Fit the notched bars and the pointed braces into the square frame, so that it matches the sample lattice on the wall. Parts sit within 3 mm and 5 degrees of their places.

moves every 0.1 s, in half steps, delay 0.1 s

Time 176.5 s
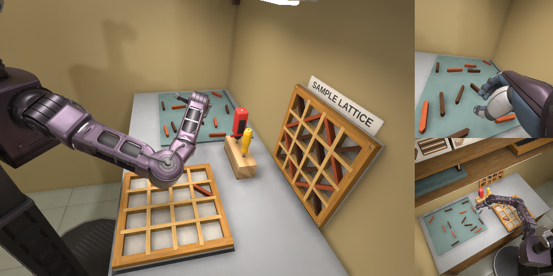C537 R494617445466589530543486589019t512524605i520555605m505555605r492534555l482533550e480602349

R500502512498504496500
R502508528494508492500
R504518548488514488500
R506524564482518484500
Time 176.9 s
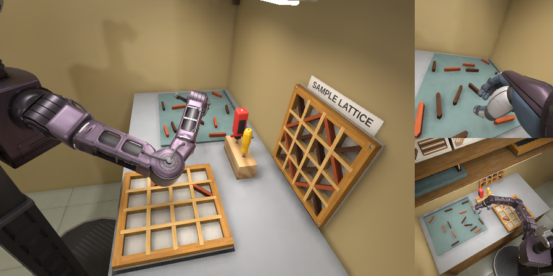C537 R494618447468590530545487588019t512524604i520555605m505555605r492534555l482533550e481603352

R508530584476526480500
R510536598472530476500e497504624
R511540606470532474500e495482630
R511540600470530476500e489468624
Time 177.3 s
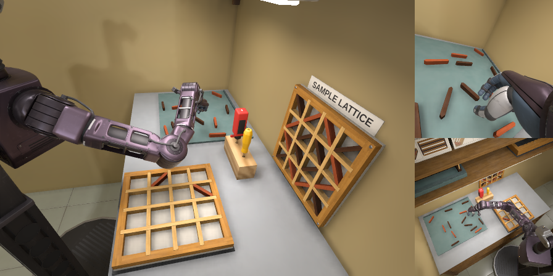C537 R497625464486598517559495580019t512524604i520555605m505555605r492534555l482533550e480606371

R508538582474526480500e485464608
R506536560480520486500e480474584
R506530536488514490500
R502524518
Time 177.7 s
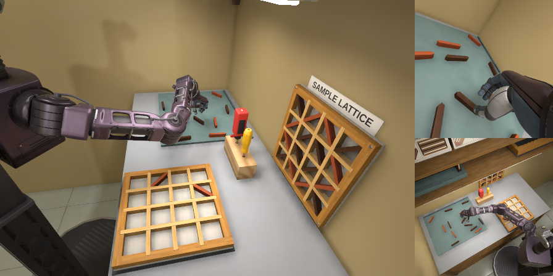C537 R500633479498600501571500570019t512524604i520555605m505555605r492534555l482533550e478600393

R498514506498502498500
hold
hold
hold
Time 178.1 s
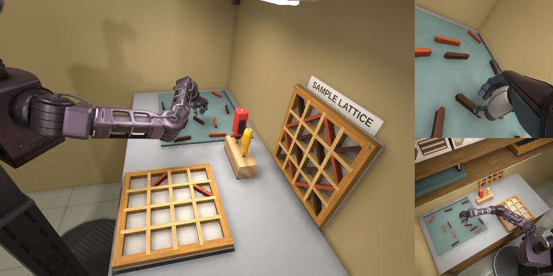C537 R500636480500600500572500569019t512524604i520555605m505555605r492534555l482533550e476600397

R498510500
R498522500502502498500
R498534498
R498536498
R498532498
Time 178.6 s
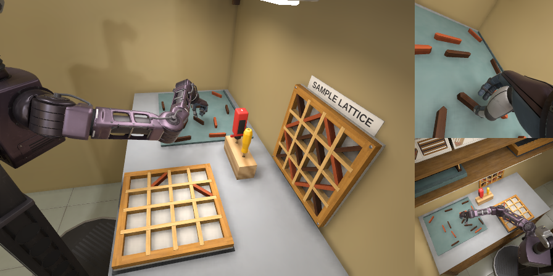C537 R500639480500600500573499568019t512524604i520555605m505555605r492534555l482533550e475602396

R496526498
R496518498
R498510500
R498504500
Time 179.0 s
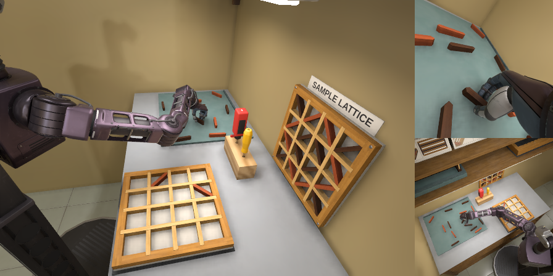C537 R500645480500600500573499568019t512524604i520555605m505555605r492534555l482533550e474604396

hold
hold
hold
Rt500505500i500497500m500496500
hold
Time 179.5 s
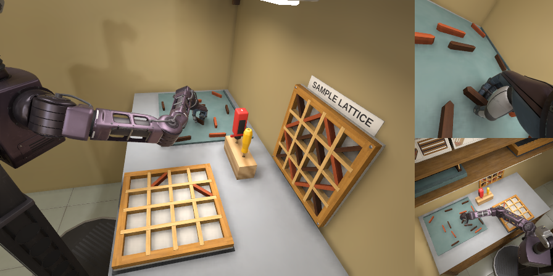C537 R500646480501600500573499568018t512524605i520555605m505555605r492534555l482533550e474605396

Rt500505500i500496500m500496500
Rt500505500i500496500m500496500
Rt500501500m500500501
Rm500501500
Rt501506498i500499499m500497498l500500499
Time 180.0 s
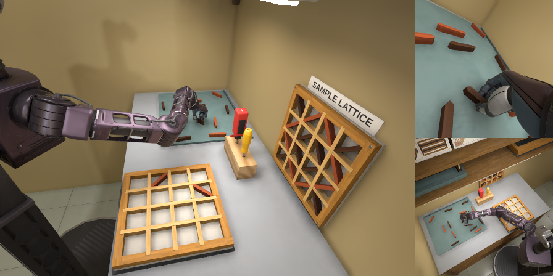C537 R500646480501600501573499568010t512529605i520551605m505551606r492534555l482533550e474605396

Rt501510497i500498499m500495498r500500498l500500498
hold
Rt501508498i499497499m500496499r500500497l501500498
Rl501500498
